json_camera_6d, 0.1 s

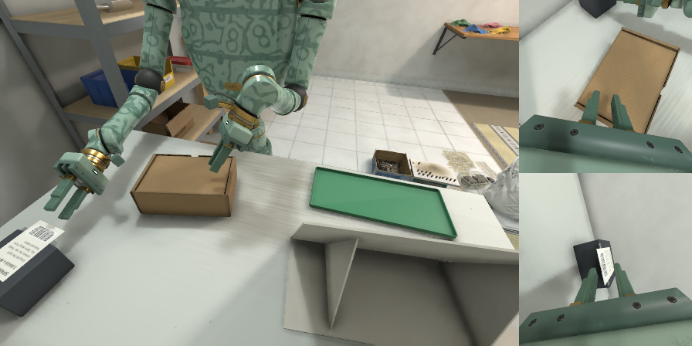R -438 81 512, -11 80 -60, -6 -60 -80, 30. L -110 -22 577, -53 80 29, -27 -49 83, 22. Base. Camera 1297, 1 -75 -66
{"right": {"position": [-0.438, 0.081, 0.512], "rotation": [0.993, 0.053, -0.109, -0.055, -0.604, -0.795], "gripper": 0.030}, "left": {"position": [-0.110, -0.022, 0.577], "rotation": [-0.803, -0.360, -0.474, -0.273, -0.486, 0.831], "gripper": 0.022}, "base": [0.000, 0.000, 0.000]}

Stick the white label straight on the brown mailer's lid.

{"right": {"position": [-0.441, 0.097, 0.506], "rotation": [0.993, 0.056, -0.104, -0.045, -0.634, -0.772], "gripper": 0.030}, "left": {"position": [-0.110, -0.021, 0.577], "rotation": [-0.803, -0.360, -0.475, -0.273, -0.486, 0.830], "gripper": 0.022}, "base": [0.000, 0.000, 0.000]}
